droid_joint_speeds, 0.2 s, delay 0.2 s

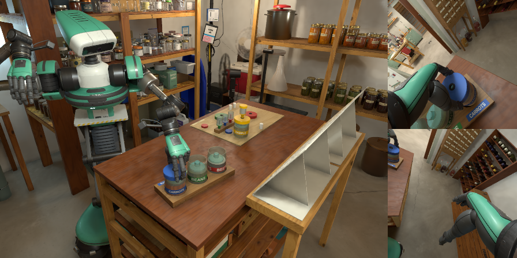R joints 99 64 -47 128 -93 109 -122, 371 -212 359, 0 0 -100, 100 0 0, 96, tips 15 -12 123, 21 106 124, 4 106 125, -13 107 122, -28 104 102. L joints 62 31 -37 74 34 -76 29, 673 256 115, 4 -1 -100, -99 -13 -4, 79, tips 13 1 124, 25 -96 127, 5 -92 125, -10 -43 56, -22 -42 51. Torso joints 285. Base. Camera 1440 76 686, -85 28 -45, 31 95 0

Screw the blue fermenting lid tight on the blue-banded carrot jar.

[0.00, 0.01, 0.01, 0.00, 0.01, 0.00, -0.01, 0.00, 0.000, 0.000, 0.000, 0.000, 0.000, 0.000, 0.000, 0.000, 0.000, 0.000, 0.000, 0.000, 0.000, 0.000, 0.000, 0.00, 0.03, 0.06, -0.04, 0.26, 0.11, -0.41, 0.33, 0.000, 0.000, 0.000, 0.000, 0.000, 0.000, 0.000, 0.000, 0.000, 0.000, 0.000, 0.000, 0.000, 0.000, 0.000, 0.000, 0.000, 0.000, 0.00]
